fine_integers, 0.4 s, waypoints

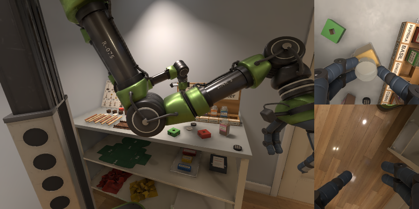R 488 -469 233, 0 0 -100, 19 98 0, 47, tips 0 -32 145, 12 31 146, -12 31 147. L 583 174 184, 0 -1 -100, 63 78 -1, 28, tips 0 24 145, 12 -21 147, -12 -21 147. Base. Camera 106 -631 478, 32 89 -31, 93 -36 -6
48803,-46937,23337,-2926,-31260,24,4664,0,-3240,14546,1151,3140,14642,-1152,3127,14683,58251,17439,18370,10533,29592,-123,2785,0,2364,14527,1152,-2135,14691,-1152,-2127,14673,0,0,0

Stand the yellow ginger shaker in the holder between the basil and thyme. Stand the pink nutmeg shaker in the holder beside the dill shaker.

48713,-46963,23338,-2927,-31261,24,4698,0,-3244,14549,1151,3109,14641,-1152,3126,14683,67444,20044,17849,15367,27203,-175,1399,0,1790,14383,1152,-1651,14557,-1152,-1684,14552,-6,4,-6
